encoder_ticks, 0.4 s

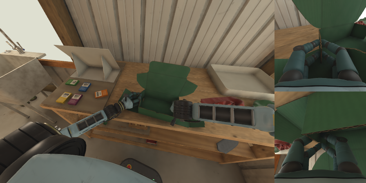R joints 97 28 -116 117 -132 78 -158, 492 -91 913, 60 -13 -79, 21 98 0, 0, tips 18 -7 130, 19 5 129, -19 8 129, -19 -2 128. L joints -12 42 -20 112 -165 -3 -73, 509 170 892, 86 -50 -9, -50 -86 -1, 0, tips 19 6 130, 19 -6 130, -19 -6 130, -19 7 130. Torso joints 698. Base. Head 22 48. Camera 124 30 1397, 62 25 -74, 38 -93 0
3157,2366,732,3379,544,2938,253,0,18,-7,130,19,5,129,-19,8,129,-19,-2,128,1906,2526,1818,3318,170,2019,1219,0,19,6,130,19,-6,130,-19,-6,130,-19,7,130,698,0,0,2048,2299,2594

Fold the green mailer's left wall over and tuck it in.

3147,2360,731,3357,551,2927,247,0,19,17,115,16,-27,105,-19,-25,105,-19,27,106,1913,2527,1812,3312,172,2017,1222,4,19,10,130,19,-11,130,-19,-10,131,-19,11,131,698,0,0,2048,2297,2594
